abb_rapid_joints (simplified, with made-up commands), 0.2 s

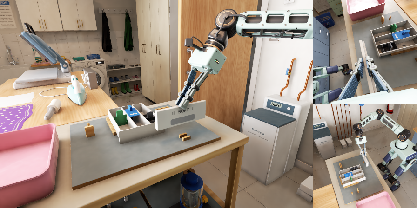R joints 74 71 97 98 140 -75 -59, 506 -31 149, 7 58 -81, 99 -14 -1, 11. Torso joints 327. Base. Camera 94 332 348, 79 -50 -35, -55 -84 -4
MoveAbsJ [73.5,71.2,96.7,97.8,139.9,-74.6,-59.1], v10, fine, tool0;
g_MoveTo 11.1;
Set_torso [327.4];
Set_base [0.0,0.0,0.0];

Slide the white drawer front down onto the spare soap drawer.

MoveAbsJ [67.8,69.6,96.5,94.4,140.4,-74.0,-56.5], v300, fine, tool0;
g_MoveTo 0.3;
